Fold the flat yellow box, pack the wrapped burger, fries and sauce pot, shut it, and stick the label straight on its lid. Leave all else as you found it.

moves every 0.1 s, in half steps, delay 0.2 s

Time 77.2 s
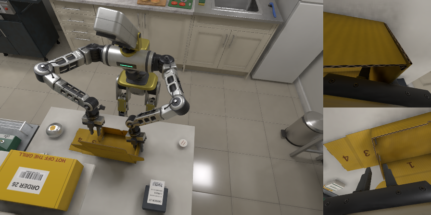C556 R414751372494594466598500481031e357678423 L477774356515589457595475482028e531689383

L503510501
L503508501
L503504501495500498494
hold
hold
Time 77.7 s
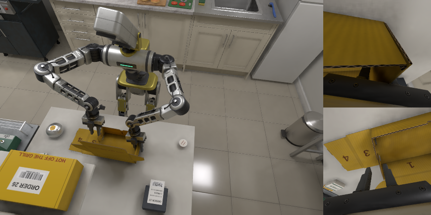C556 R414751372494594466598500481031e357677423 L477774356515588456595475483028e531689383

hold
hold
hold
L503516501
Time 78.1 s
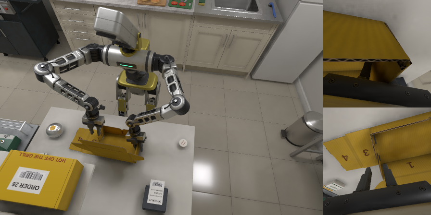C556 R414751372494594466598500481031e357677423 L477774356515588455595476483025e531689384

L503528501
L504536500e487516497
L505540502
L505542502
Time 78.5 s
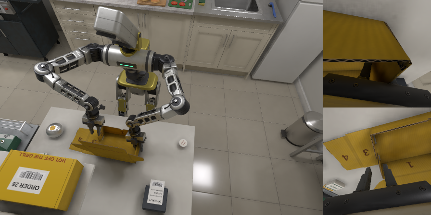C556 R414751372494594466598500481031e357677423 L477774356514589456595476482025e531689384

L505542502496498497510
hold
hold
hold
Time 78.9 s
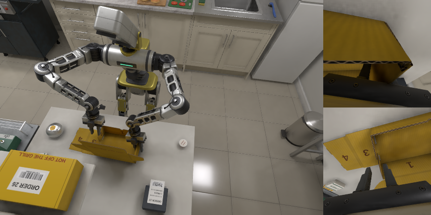C556 R414751372494594466598500481031e357677423 L477775356514589456596476483036e531689383

L504534500
L504520500494500496491
L504508500
L504506500
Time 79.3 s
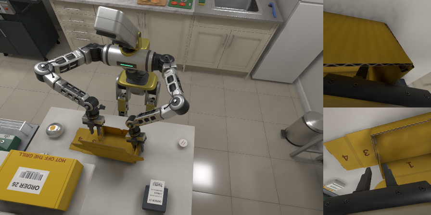C556 R414751372494594466598500481031e357677423 L477775356515589457595476482031e531689383

hold
hold
hold
L503510501
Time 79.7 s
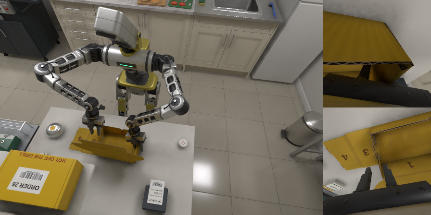C556 R414751372494594466598500481031e357677423 L477774356516588456595475483028e531689383

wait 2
R497542486481500503511
R494580474465500506516
R496584473469500504500
R496572475479500504500
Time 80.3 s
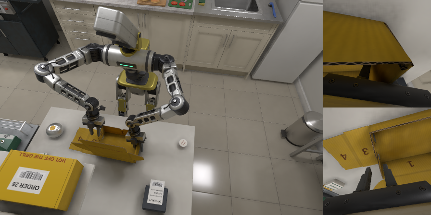C556 R413754370492592461598500481039e357679423 L477774356516588456595474483027e530689383

R497558481
R498542487e510524493
R498526487e510510493
R498516487
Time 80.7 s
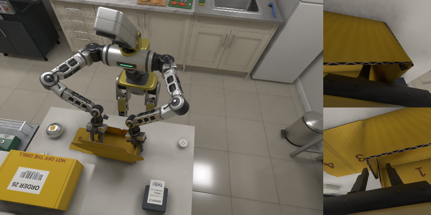C556 R412771365490584447598500481047e359691420 L477774356516588456595474483027e531689383

R499510494500500500500
R500508500500500500460
R502508499500500500460
R504508498500500500460
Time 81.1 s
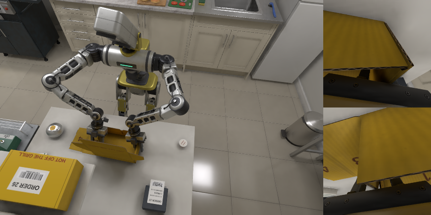C556 R412774363490584447598500482047e361693419 L477774356516588455595474483027e530689383

R502506499498502501486 L503510501
hold
R496512502504500500500
R498514505508500498500
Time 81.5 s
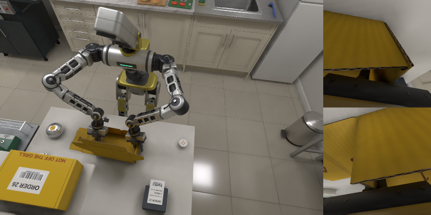C556 R413774363490584447598500482003e361693419 L477774356516588455595474483027e530689383

R499516507513502498500
R498518510516502496500
hold
R497518508513500498500
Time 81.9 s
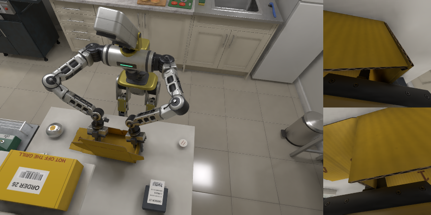C556 R413774363490585448598500481003e361693419 L477774356516588455595474483027e530689383

hold
hold
R497518508511500499500 L502510504
R499520512514500497500 L498512505498502501500
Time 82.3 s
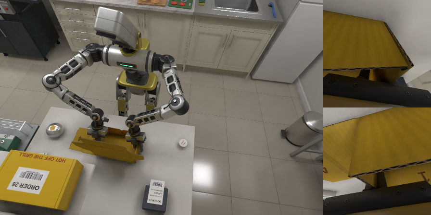C556 R413774363491586451598500482003e361692419 L477774356516588455595474483027e530689383

R498522514517502498500 L498516505
R498522514517502498500 L500524504497502499500
R498522514514500497500 L500532504497502499500
R499522512513500498500 L501540506
